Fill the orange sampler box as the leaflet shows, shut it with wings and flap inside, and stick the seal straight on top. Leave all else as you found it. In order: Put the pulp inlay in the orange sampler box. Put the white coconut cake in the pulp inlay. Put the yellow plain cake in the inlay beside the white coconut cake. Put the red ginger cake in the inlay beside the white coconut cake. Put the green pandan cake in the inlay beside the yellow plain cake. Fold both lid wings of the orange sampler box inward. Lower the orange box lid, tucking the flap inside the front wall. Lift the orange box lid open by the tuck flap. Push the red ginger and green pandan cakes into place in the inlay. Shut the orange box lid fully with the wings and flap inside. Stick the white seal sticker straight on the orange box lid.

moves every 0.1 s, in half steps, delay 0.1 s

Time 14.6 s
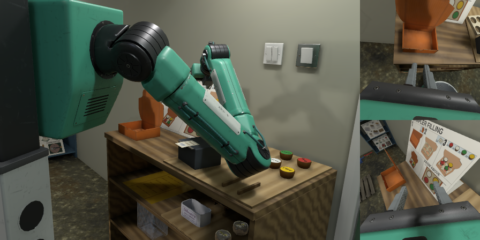C514 R520541548483560578598503519062e547573442 L421566573561577521547487413016e326584525

R529508488491536508500 L592534500499490520500e594498541
R529508488492536506500 L588534502500486521500e574476555
R530508486490536505500 L581534504500484521500e556456569
R530508486490536505500 L561526505500486518500e542454562
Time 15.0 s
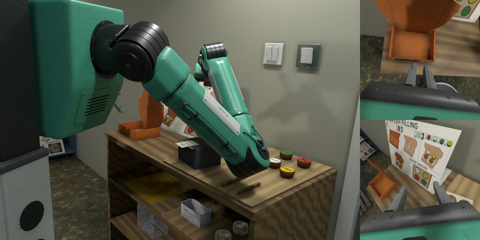C514 R528544546503566575599509488062e547574444 L444575573544586526557496418016e347580539

R527508487489536507500e512486508 L541518504500490513500e532464543
R526510485489536507500e532466496 L520508501e516480521
R529514485490536505500e542456488
R526520485490534505500e539456488
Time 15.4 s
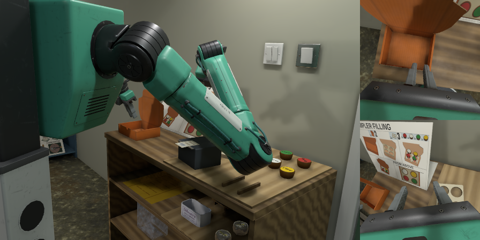C514 R534546543517571568593512464062e550570444 L452579574535589528562500421016e352575545

R525528487489534507500e535458490
R525536487491536508500e530460489
R523540485492536506500e526464491
R521544484489534507500e522466495
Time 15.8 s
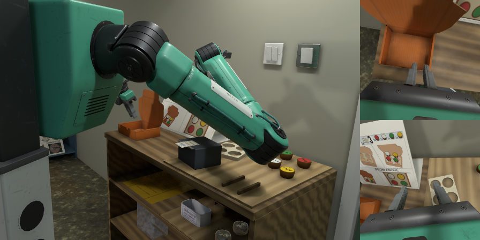C514 R540553541531577556579512440062e558561441 L452579574536589528561500421016e352575545

R520546486489534507500e518468500
R520548486490536505500e517470502
R520550486492536506500e516472503
R520548486491536508500e513474509
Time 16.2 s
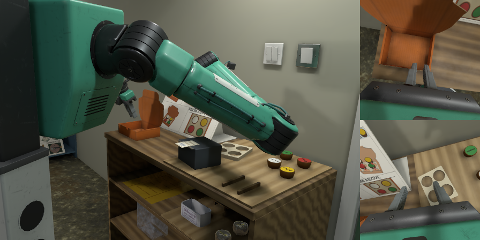C514 R546565537541583538556510418062e563552440 L452579574536589528561500421016e352575545

R519548484489536507500e512476510
R517546486489534507500e510476513
R517546486491534508500e508478515
R519544484492534506500e505482515
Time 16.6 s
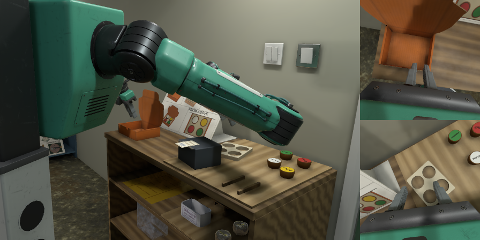C514 R550575535544587522535506406062e565548441 L452579574536589528561500421016e352575545

R516542485490532505500e501488517
R512534489493526505500e498496514
R507522492495518503500e500496513
R502510494496510502500
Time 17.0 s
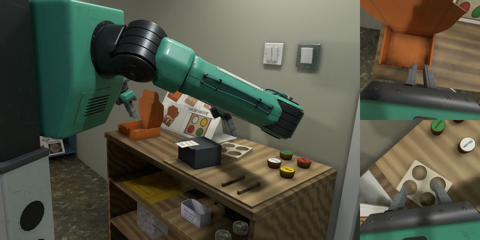C514 R554585532544590505509501400062e566545444 L452579574536589528561500421016e352575545

hold
hold
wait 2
R496496499 L496498499
hold
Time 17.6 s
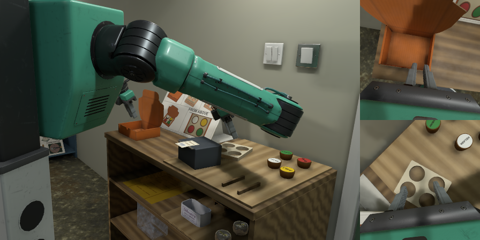C514 R554586531543590502507499400062e566545445 L452579574536589528561500421016e351575545

hold
hold
R498524499e504490498 L511512491e502492507
R498550499503498500500e504492495 L524530481500498500500e502490510
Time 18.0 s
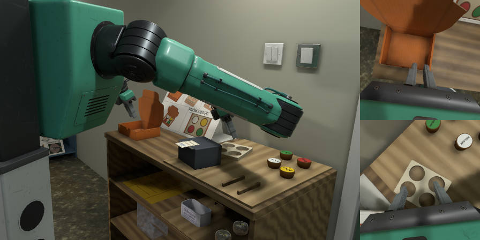C514 R554588531544590502507499400062e566544445 L453580573536589528561500421016e351575546

R500556497 L532542478
R498552496 L537548479
R497544497 L530548489
R498532499500500500497 L521544500
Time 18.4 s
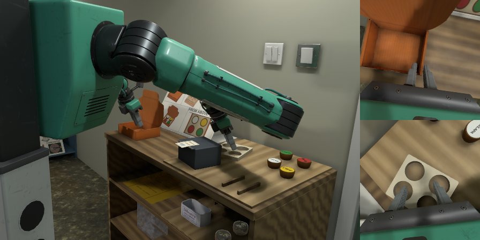C514 R554598531543590504508500400062e566545443 L460589569535589528562500422016e354576545

R497516500 L515538507
R497502500500500500497 L511530509
L506516505
R498498499500500500497 L500504500
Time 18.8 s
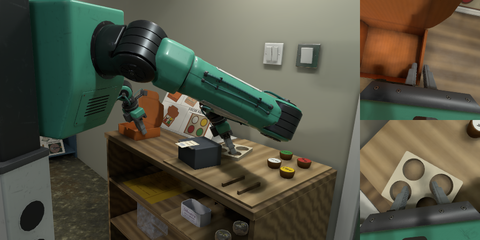C514 R554602531543590503507500400056e565547443 L463597571536589528562500422016e356578543

hold
R498498499500500500497 L497498500502500501497
L498498499500500500496
R498496499500500500497 L498498499500500500497
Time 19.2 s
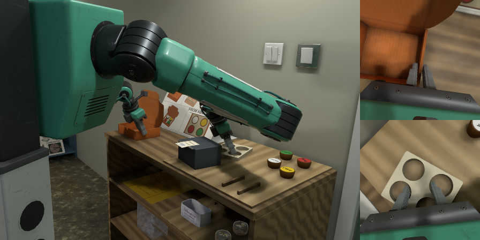C514 R554602531543590503508500400050e565547443 L463597571535589528562500422012e356578543

hold
R497496500501500498497 L497498500501500498497
hold
hold
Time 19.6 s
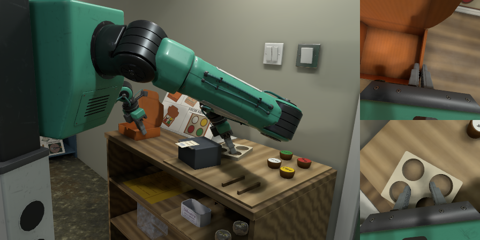C514 R554602531544590504508501400046e565547443 L463597571536589528562500422006e356578543

hold
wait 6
R498474499 L498498499500500500509
R500446500 L497496497
R502426501500500500500 L489478491
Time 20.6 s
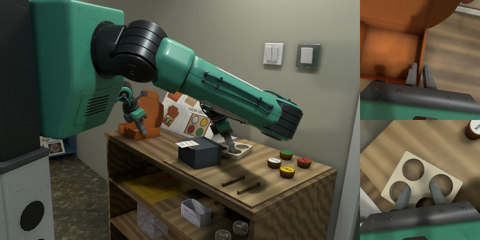C514 R554596531544590504508501400046e566545443 L463597571535589528562500422015e356578543

R502420501 L479460490
R499414502500498500500 L465454507
R490418502500494500500e508468515 L451462529
R468430504498486499500e510462519 L442478553
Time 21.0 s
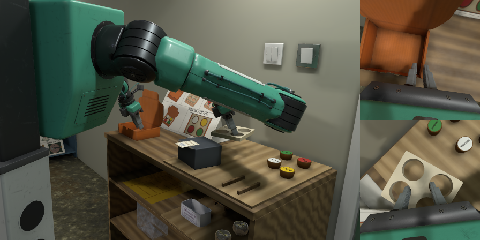C514 R554579532543590505510501400046e568539445 L456589573536589529562500422015e351575545

R444442504498478499500e508464525 L436492569
R426464503500470500500 L436500574
R419480502500466500500 L438502576
R416488502500466500500e497488529 L442502571
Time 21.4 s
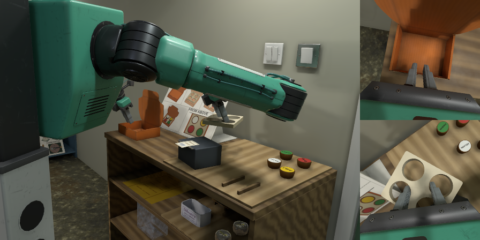C514 R542571533542590512527500404046e569534448 L445588587536589528562500422015e342572547

R415490504500466500500e495484533 L450504562
R414490502500466500500e491494535 L471516546
R415490501500466500500 L494530532
R416490502499464502500 L508536518
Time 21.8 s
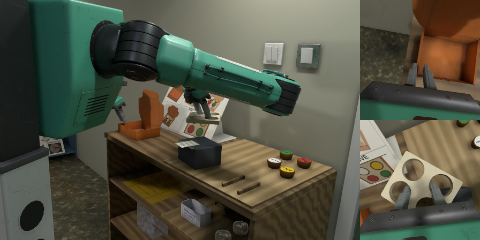C514 R524569534538590523551500414046e568533455 L437591599536589528562500421015e335568548

R415490501499464502500 L512532510500498500497
R414492505500466500500e487484549 L507520504500500500496
R414496508500466500500e484480552
R416498515502468501500e476494553 L498498499500500500497
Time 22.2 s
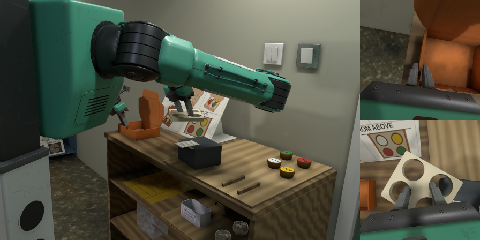C514 R503567535529590532574500433046e563531467 L439597602536589528562500422011e337570547

R416504521502470501500
R421510527500472500500 L498498499500500500497
R425516536499474502500
R430520542499476502500
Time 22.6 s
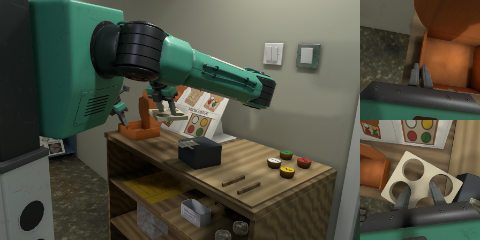C514 R486570542521590538587500451046e556534480 L438597602535589528562500422006e337570547

R434524543500478500500 L500498497500500500508
R435524545502480501500
R437526546502480501500 L500498497500500500510
R438526547502480501500e456508542 L498498499500500500509
